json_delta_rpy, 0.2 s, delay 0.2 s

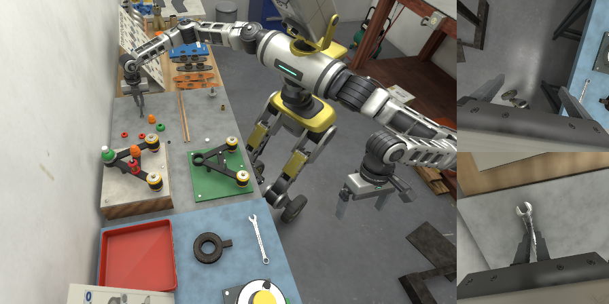R 431 -542 23, 0 0 -100, -89 46 0, 12. L 303 434 208, 13 22 -97, 87 -50 0, 110. Base. Camera 793 411 836, -45 -44 -78, -73 68 3

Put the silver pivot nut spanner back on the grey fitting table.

{"right": {"position": {"x": -0.3, "y": -0.6, "z": -0.6}, "grip": 0.00}}
